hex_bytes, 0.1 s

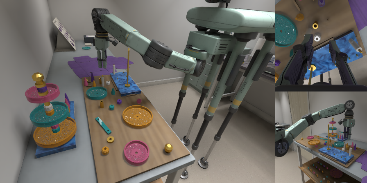R -177 308 777, 0 100 1, 14 0 99, 32. Base. Camera 450, 4 53 85, 100 -7 0

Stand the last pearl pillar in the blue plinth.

7EB787852818800895BAC800800800
